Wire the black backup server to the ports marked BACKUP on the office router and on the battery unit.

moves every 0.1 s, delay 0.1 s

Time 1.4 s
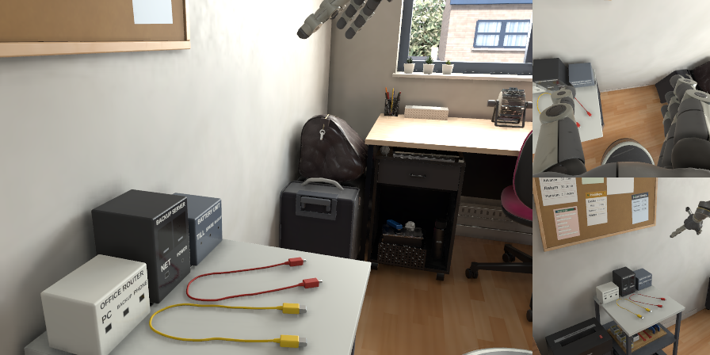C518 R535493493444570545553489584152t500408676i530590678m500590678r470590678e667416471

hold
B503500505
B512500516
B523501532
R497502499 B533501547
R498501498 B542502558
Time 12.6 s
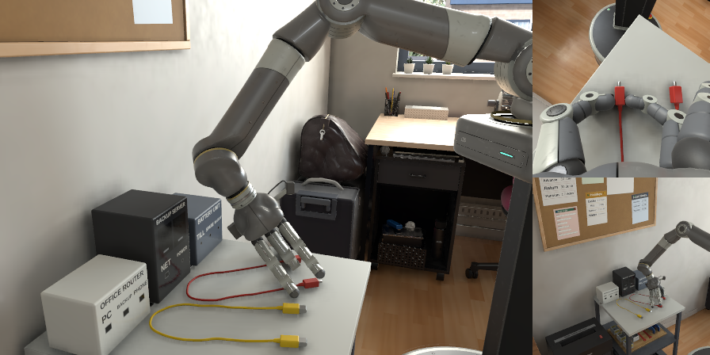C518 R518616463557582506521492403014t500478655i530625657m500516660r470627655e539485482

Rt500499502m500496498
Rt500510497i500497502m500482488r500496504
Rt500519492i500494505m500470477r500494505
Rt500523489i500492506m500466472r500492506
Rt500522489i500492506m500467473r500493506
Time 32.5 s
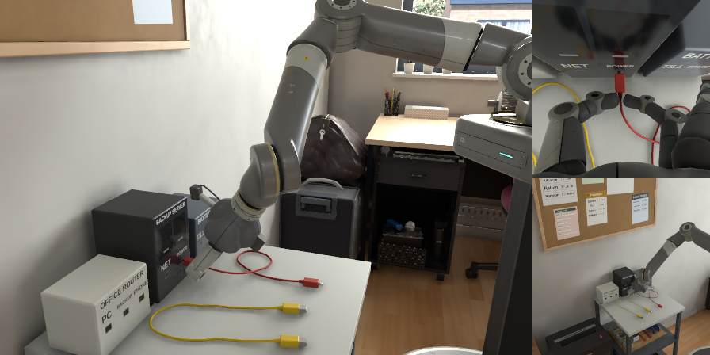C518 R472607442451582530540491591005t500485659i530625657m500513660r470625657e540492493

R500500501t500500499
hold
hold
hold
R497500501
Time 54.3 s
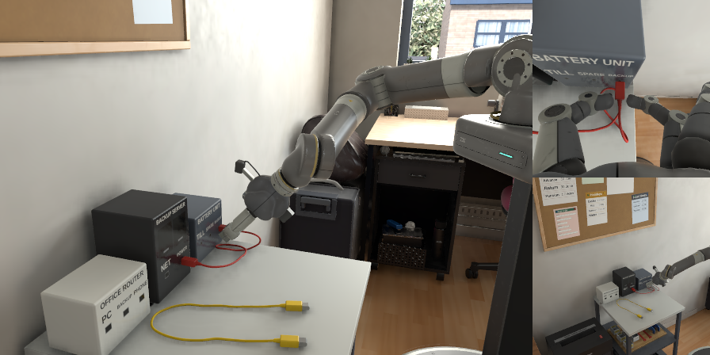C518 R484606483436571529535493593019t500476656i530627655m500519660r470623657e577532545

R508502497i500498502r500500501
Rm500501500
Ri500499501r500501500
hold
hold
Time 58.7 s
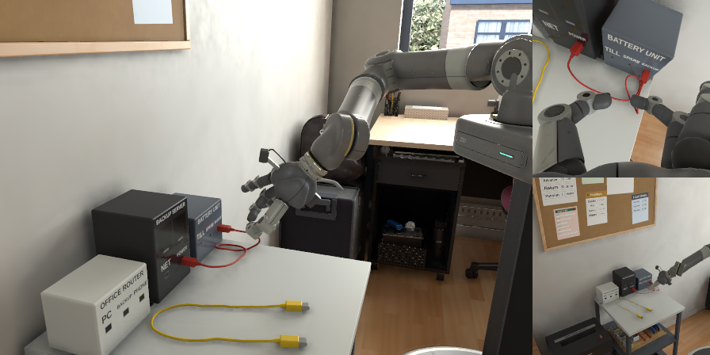C518 R495596468430572503495490599028t500473658i530625657m500524660r470625657e583521551

R511490483499470499500
R510491483499470499500
R509493484500470499500
R509494484500471499500
R507495485499473499500
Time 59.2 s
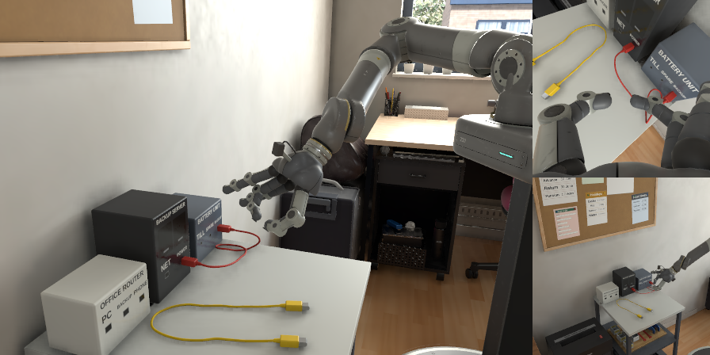C518 R501591457442573464439490578028t500473658i530625657m500524660r470625657e592495554

R505496487499477500500e487452480
R503497489500480500500e481452472
R503498490500481499500
R502498490500481500500
R501497490500482500500e471454446
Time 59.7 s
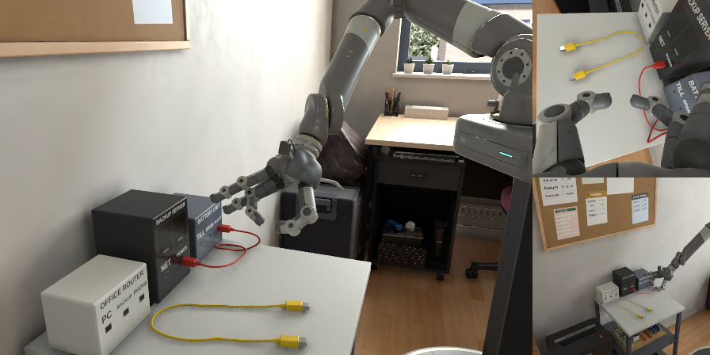C518 R504590451458573446415490552028t500473658i530625657m500524660r470625657e583473541

R502498490500480500500e473467449
R503499487501476499500e473479452
R503500484501473499500e473490457
R503501485501471499500
R503502485501471500500
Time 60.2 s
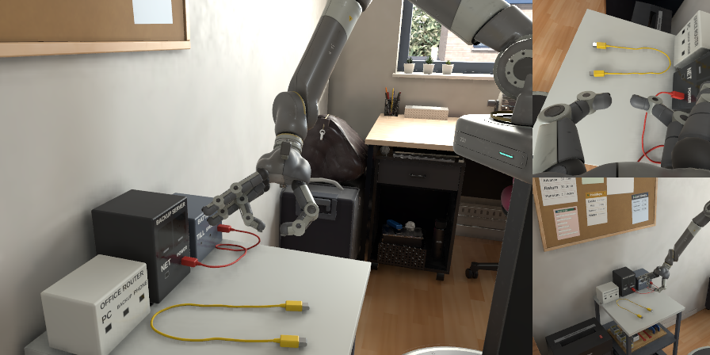C518 R506590444485574434401490510028t500473658i530625657m500524660r470625657e568457515

R502504485501471500500
R502505485501471500500
R501506485501471499500
R500506485501472500500
R499507485500472500500
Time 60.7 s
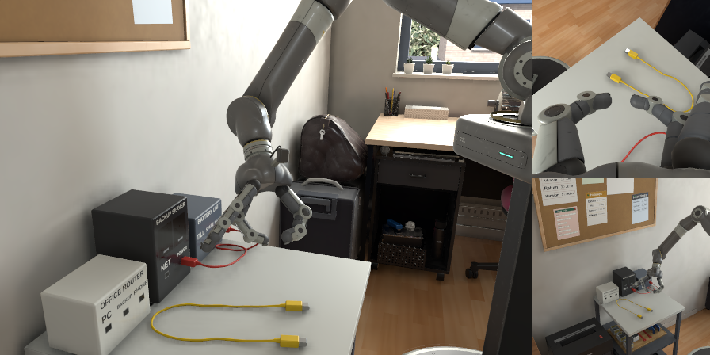C518 R508592436522575438411490456028t500473658i530625657m500524660r470625657e555464501

R499508485500471500500
R499509486501471500500
R499510485501471501500
R499511486500472501500
R498512486500473500500
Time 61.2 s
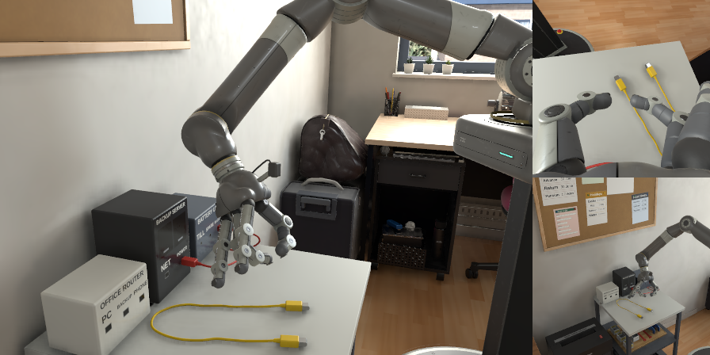C518 R508597428551576458447489416028t500473658i530625657m500524660r470625657e543478486

R498512487501475500500
R498512487501478501500
R497514487500484501500
R497514488500490500500
R499509493
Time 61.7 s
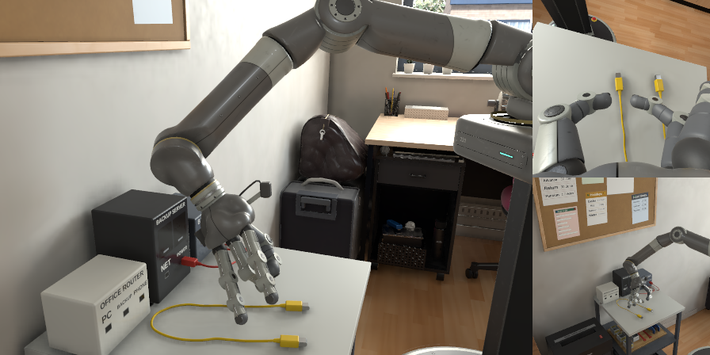C518 R507604422562576481484489402028t500473658i530625657m500524660r470625657e537492469

hold
R500499501500500501500
hold
hold
hold
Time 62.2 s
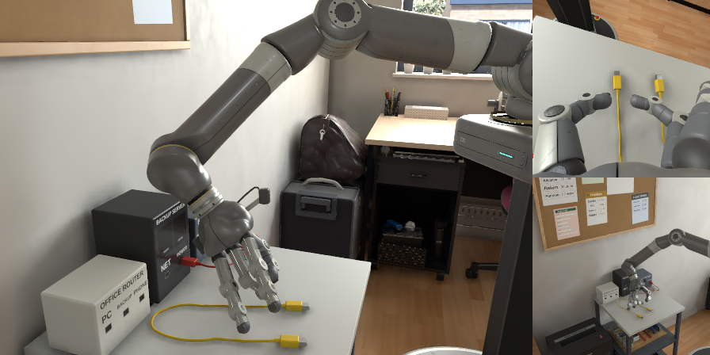C518 R506605421563576483486490401028t500473658i530625657m500524660r470625657e536495466

R506501500500499500500
R513504500500498500500
R516507500500497500500
R516510500500497500500
R512513499500497500500
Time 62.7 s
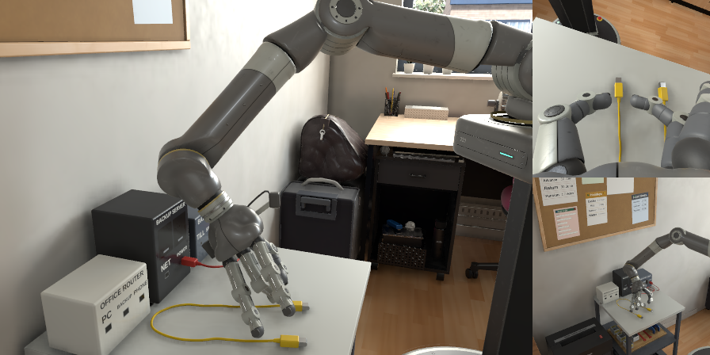C518 R512608421563576485490490401028t500473658i530625657m500524660r470625657e536493466

R508515500
R504515500500499500500
R501513500
R500510500
R500507500
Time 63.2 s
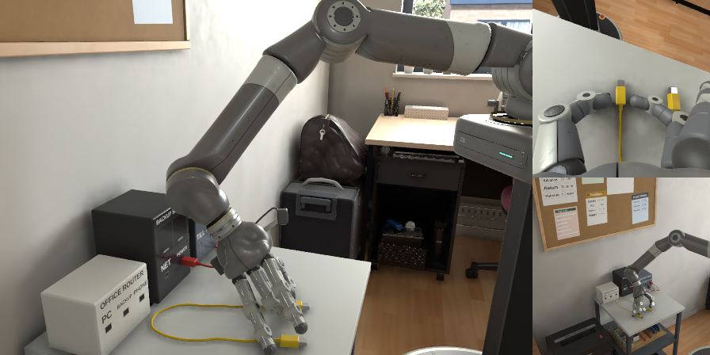C518 R515615421564576487492490401028t500473657i530625657m500524660r470625657e536496465

R500506500
hold
hold
Rt500503502m500495500
hold
Rm500495500
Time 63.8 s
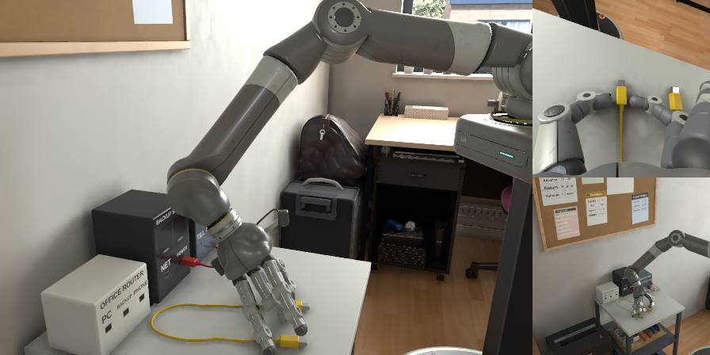C518 R515615421563577487492490401023t500475657i530625657m500521660r470625656e536497465

Rt500503501m500495500
Rm500495500
Rt500502501m500495500
Rt500503502m500495500
Rm500495500
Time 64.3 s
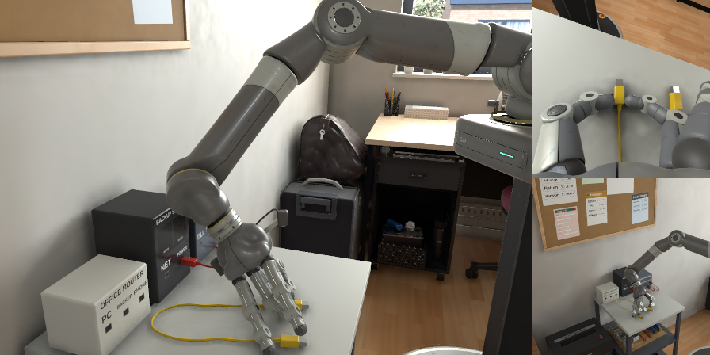C518 R515615421563577487492490401014t500478656i530625657m500515660r470626656e536497465

Rt500502500i500499501m500493497r500498502
Rt500511494i500494505m500479486r500494505
Rt500520488i500493506m500468474r500493506
Rt500523486i500493506m500465471r500493506
Rt500524486i500492506m500464472r500493506
Ri500492506r500493506
